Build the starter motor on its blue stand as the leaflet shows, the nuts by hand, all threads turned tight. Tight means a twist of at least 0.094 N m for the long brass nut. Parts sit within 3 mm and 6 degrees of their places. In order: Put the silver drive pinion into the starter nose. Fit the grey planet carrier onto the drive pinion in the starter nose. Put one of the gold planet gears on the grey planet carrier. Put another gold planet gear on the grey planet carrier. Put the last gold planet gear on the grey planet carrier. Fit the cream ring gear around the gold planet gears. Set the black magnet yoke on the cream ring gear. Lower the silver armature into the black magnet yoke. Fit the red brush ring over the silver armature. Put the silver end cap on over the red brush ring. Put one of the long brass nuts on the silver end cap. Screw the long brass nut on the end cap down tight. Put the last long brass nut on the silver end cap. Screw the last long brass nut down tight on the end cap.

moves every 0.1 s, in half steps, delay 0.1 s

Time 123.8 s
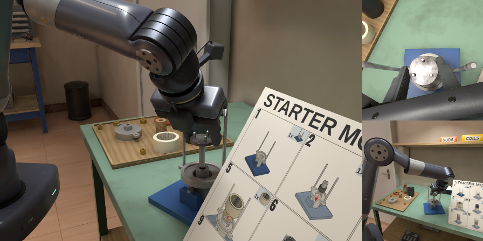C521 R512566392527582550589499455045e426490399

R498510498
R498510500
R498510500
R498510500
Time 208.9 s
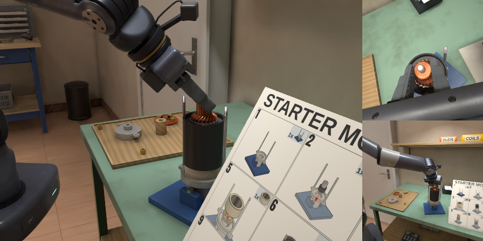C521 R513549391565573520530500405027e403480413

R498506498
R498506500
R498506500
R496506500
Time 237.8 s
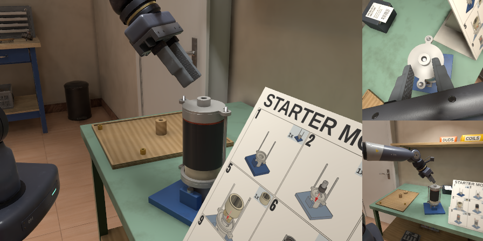C521 R506538394560577479466501406033e389479419

R464502567515502513500
R455508582520502518500
R451514587522502522500
R453530582520504522500
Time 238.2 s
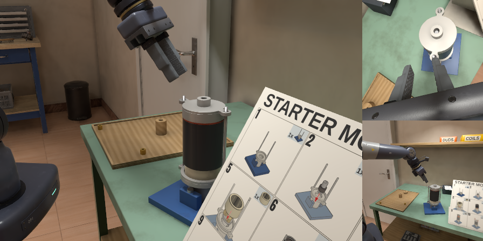C521 R499539407553584487464508407033e386479420

R456550574518508523500
R463572563516510525500
R466588553514512527497
R468596549512514527500
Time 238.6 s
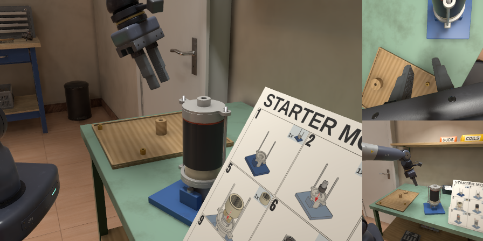C521 R489552424535594497456513411032e388479420

R468596549510514525500
R468596549506514526500
R468594547504514528500
R472586543504514526500
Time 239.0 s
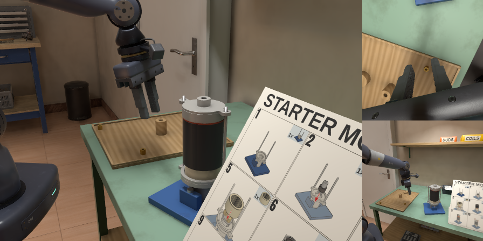C521 R482573435515599500444508417030e401480422

R475572536502512520500
R480552526501508514500
R487532515501504510500
R495514506
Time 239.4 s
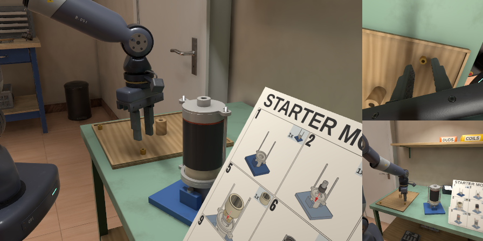C521 R477587442501600500437501422030e410482425

hold
hold
hold
R500504498
R500512498500500500497
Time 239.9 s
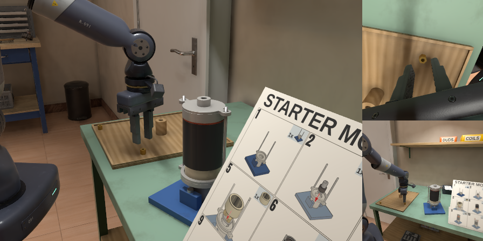C521 R477589443500600500437500422030e410482425

R498520498
R498524498500500500497
R498524498
R500520500
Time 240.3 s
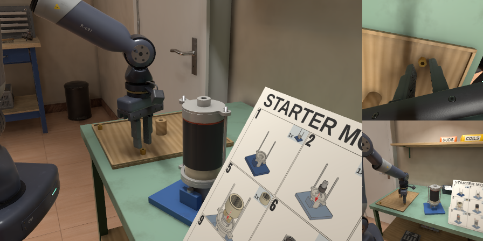C521 R477593443500600500437500422024e414483426

R500514500
R500508498
hold
R498500498500500498497
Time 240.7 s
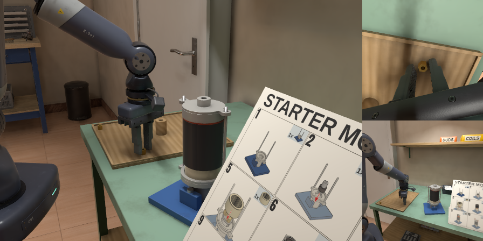C521 R477596443500600500437500422024e415483426

R498500500500500498476
R500498500500500500500
hold
hold
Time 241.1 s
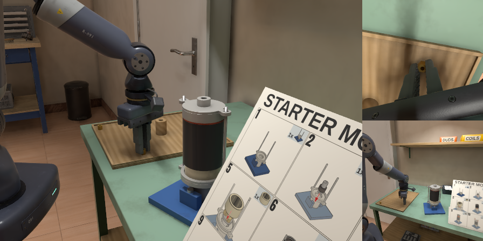C521 R477596443501600500437500422013e415483426

R498500498
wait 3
R500492500
R500482498
R500468498
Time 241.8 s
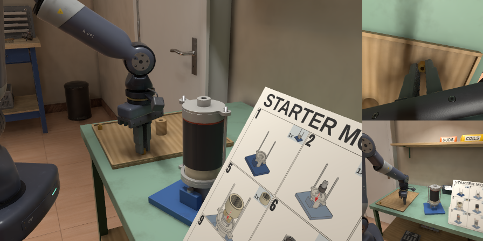C521 R477596443500600500437500422012e414483426

R501456494
R507444485
R514436473
R522430458
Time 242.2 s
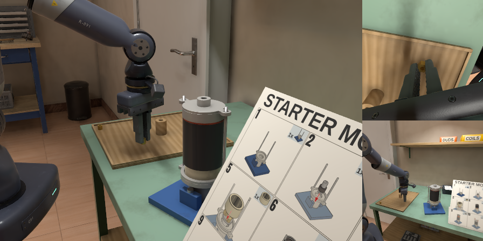C521 R478587441501600500437500422012e410482425

R529430445
R535428437
R534428435
R536428435
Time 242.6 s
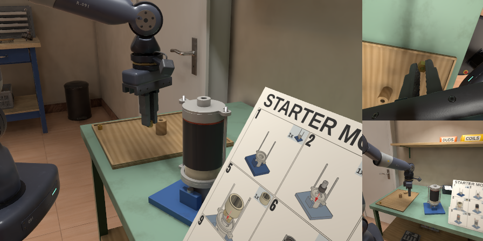C521 R484571431500600500437501422012e407481422

R536430435500498500500
R536430435
R534428435498496500500
R534430435498494500500
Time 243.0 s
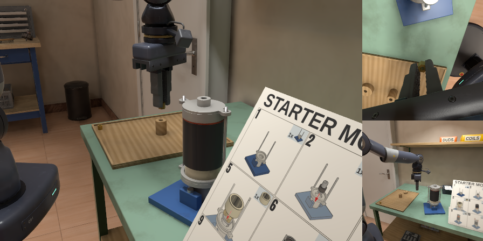C521 R492555416500600501438501422012e410482419

R535434437
R531446443500496500500
R526464454500496500500
R517490466500496500500
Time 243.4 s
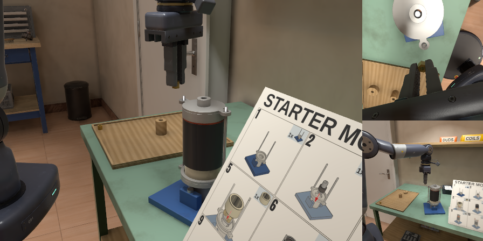C521 R501541402500600500441500419012e419484414

R510508479
R503514492
R500514498
R498510500
